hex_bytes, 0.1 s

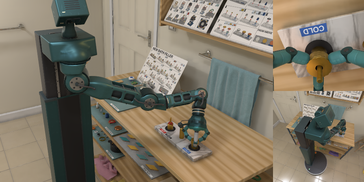R 305 845 1197, 0 100 0, 20 0 98, 35, tips 0 -25 136, 23 13 136, -22 13 135. Base. Camera 899, 1 42 91, 100 -1 0

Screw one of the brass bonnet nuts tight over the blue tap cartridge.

8047FD80380A7F960BBF38007F4802800800800800800800800800800
